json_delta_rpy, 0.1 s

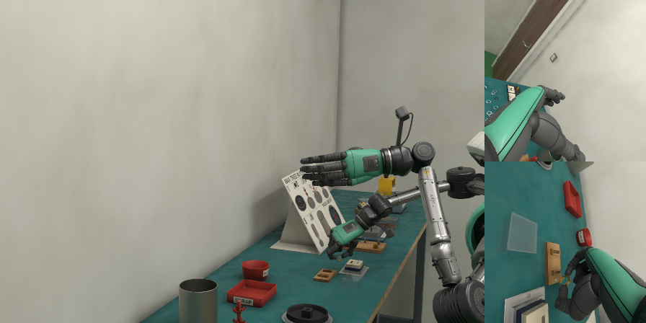R 587 -127 53, 35 -26 -90, 59 81 0, 9, tips 17 30 106, 18 64 108, 7 44 68, -10 41 61, -21 41 55. L 440 447 468, 98 -15 -13, -15 -99 2, 96, tips 15 12 123, 21 -106 124, 4 -106 125, -13 -107 122, -28 -104 102. Base. Camera -75 1787 696, 46 -87 -16, -88 -47 1

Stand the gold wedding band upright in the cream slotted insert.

{"right": {"position": {"x": -2.0, "y": -5.4, "z": 0.2}, "rotation": {"roll": 0.4, "pitch": 0.5, "yaw": 4.1}, "grip": 0.00, "thumb": {"thumb_x": 0.0, "thumb_y": 1.0, "thumb_z": 0.0}, "middle": {"middle_x": 0.0, "middle_y": -0.1, "middle_z": -1.0}}}
